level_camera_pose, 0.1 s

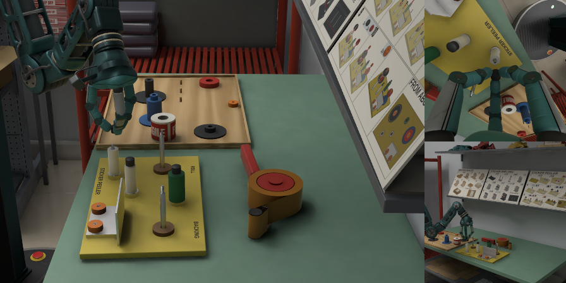R -194 556 1205, 0 100 0, -39 0 92, 14, tips 0 -15 152, 14 8 152, -13 7 152. Base. Camera 688, 0 44 90, 100 -1 0
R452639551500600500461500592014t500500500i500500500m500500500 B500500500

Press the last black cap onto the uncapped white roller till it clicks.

R450642549500600500462500592000t500505498i494496497m507497497
